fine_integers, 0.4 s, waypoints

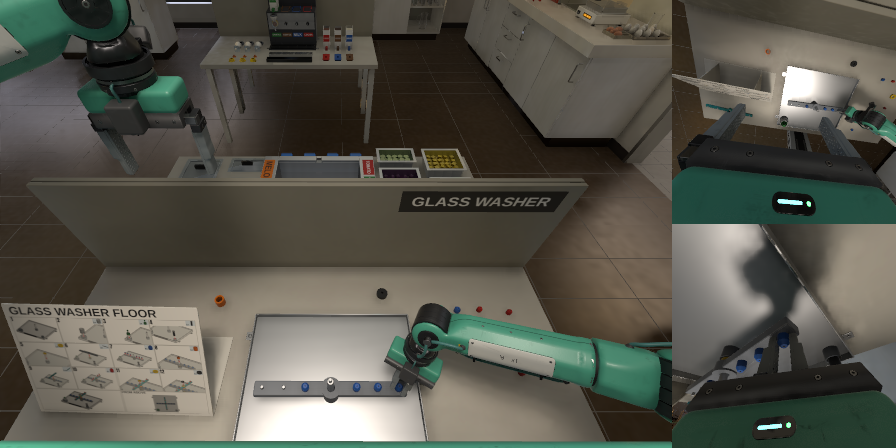R 330 -148 76, -30 22 -93, -50 -86 -4, 16. L 507 249 582, 0 0 -100, 0 -100 0, 110. Base. Head 0 48. Camera 135 1 866, 67 0 -75, 0 -100 0
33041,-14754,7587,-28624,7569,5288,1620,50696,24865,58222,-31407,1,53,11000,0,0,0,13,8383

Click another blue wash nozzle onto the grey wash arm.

32946,-14590,9133,-29465,8035,4928,45,50580,24919,58315,-31406,1,15,11000,36,-52,-3,50,8481
